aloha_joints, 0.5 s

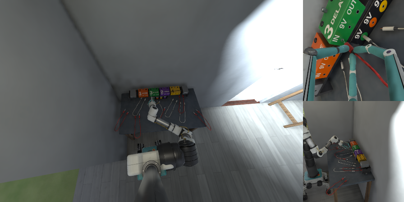R joints 19 25 -54 105 -15 -71 -115, 631 -102 100, 77 -5 -64, -64 4 -77, 9, tips 0 -18 199, 8 2 197, -7 2 197. Torso joints 482. Base. Camera 41 -16 1188, 47 -7 -88, -15 -99 0
[0.329, 0.429, -0.946, 1.829, -0.266, -1.231, -2.007, 0.05, 0.000, -0.018, 0.199, 0.008, 0.002, 0.197, -0.007, 0.002, 0.197, 0.482, 0.000, 0.000, 0.000]

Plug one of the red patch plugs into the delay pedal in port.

[0.298, 0.434, -0.954, 1.796, -0.387, -1.151, -1.941, 0.05, 0.000, -0.018, 0.199, -0.006, 0.002, 0.193, 0.007, -0.002, 0.191, 0.482, 0.000, 0.000, 0.000]
